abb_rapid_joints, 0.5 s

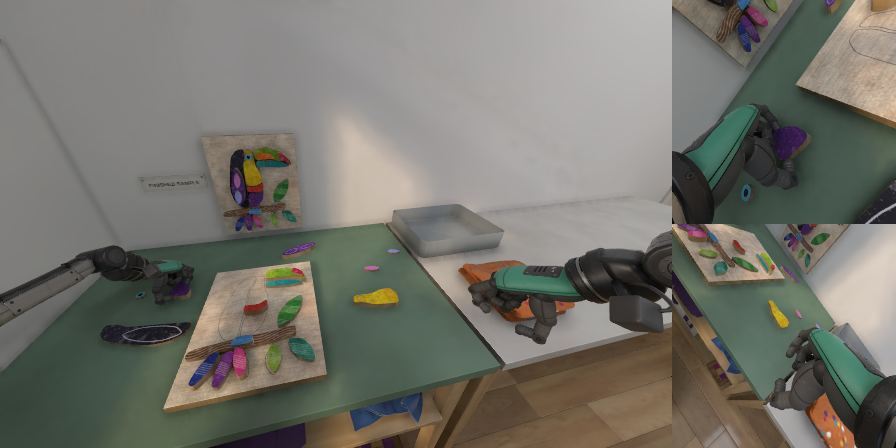R joints 59 92 -47 126 96 -55 -6, 435 -270 949, 0 0 -100, 77 64 0, 23, tips 17 21 107, 16 73 107, 6 43 74, -10 41 66, -21 39 59. L joints 69 61 -64 59 91 -46 -21, 625 481 800, -1 0 -100, -98 20 1, 29, tips 16 -16 108, 16 -77 109, 6 -44 71, -10 -40 63, -21 -39 56. Torso joints 212. Base. Camera 168 4 1288, 87 4 -48, 4 -100 -1
T_ROB_R: MoveAbsJ [58.5,91.6,-46.7,126.3,96.1,-54.6,-6.0], vmax, fine, tool0;
T_ROB_R: g_MoveTo 22.8;
T_ROB_R: Set_thumb [16.6,20.6,106.9];
T_ROB_R: Set_index [16.5,73.3,107.5];
T_ROB_R: Set_middle [6.3,43.5,74.3];
T_ROB_R: Set_ring [-9.7,40.7,65.7];
T_ROB_R: Set_little [-21.5,38.8,59.4];
T_ROB_L: MoveAbsJ [68.6,60.6,-64.4,58.9,91.0,-46.1,-21.4], vmax, fine, tool0;
T_ROB_L: g_MoveTo 29.4;
T_ROB_L: Set_thumb [15.8,-16.1,108.3];
T_ROB_L: Set_index [16.0,-77.4,108.5];
T_ROB_L: Set_middle [6.3,-43.6,70.6];
T_ROB_L: Set_ring [-9.8,-40.2,62.5];
T_ROB_L: Set_little [-21.0,-38.9,56.4];
Set_torso [212.3];
Set_base [0.0,0.0,0.0];

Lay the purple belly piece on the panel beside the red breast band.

T_ROB_R: MoveAbsJ [58.6,91.8,-46.6,126.4,96.3,-54.7,-6.0], vmax, fine, tool0;
T_ROB_R: g_MoveTo 23.1;
T_ROB_R: Set_thumb [16.6,20.1,106.9];
T_ROB_R: Set_index [16.2,73.2,107.4];
T_ROB_R: Set_middle [6.4,43.4,73.8];
T_ROB_R: Set_ring [-9.7,40.7,65.2];
T_ROB_R: Set_little [-21.5,38.8,59.3];
T_ROB_L: MoveAbsJ [71.9,63.8,-68.2,64.8,91.4,-46.8,-18.4], vmax, fine, tool0;
T_ROB_L: g_MoveTo 14.5;
T_ROB_L: Set_thumb [16.0,-19.1,107.9];
T_ROB_L: Set_index [15.8,-74.9,108.4];
T_ROB_L: Set_middle [6.4,-43.6,64.6];
T_ROB_L: Set_ring [-9.7,-41.2,57.9];
T_ROB_L: Set_little [-20.8,-40.9,52.1];
